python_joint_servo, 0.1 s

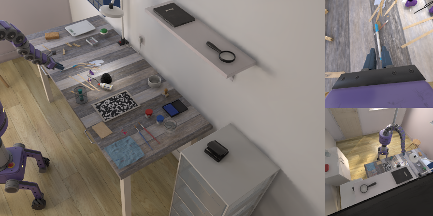R joints -77 24 20 22 33 -11 152, 472 507 38, 63 30 -71, 43 -90 1, 19. Torso joints 118. Base. Camera 812 -1353 1538, 16 66 -73, 98 -17 6
arm.servo_j([-1.337, 0.414, 0.341, 0.386, 0.583, -0.198, 2.659])
arm.gripper.move(0.019)
torso.move(0.118)
base.move(0.000, 0.000, 0.000)

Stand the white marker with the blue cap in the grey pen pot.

arm.servo_j([-1.355, 0.427, 0.346, 0.380, 0.556, -0.197, 2.702])
